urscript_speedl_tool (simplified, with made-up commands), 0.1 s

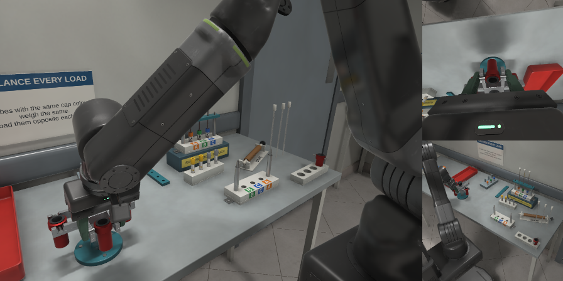R -195 336 410, -21 94 25, -78 -1 -63, 57. Camera 443, 1 36 93, 100 -3 0

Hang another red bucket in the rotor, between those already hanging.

speedl(in_tool([0.006, -0.001, 0.013, 0.00, 0.00, 0.00]), a=5)
rq_move(145)
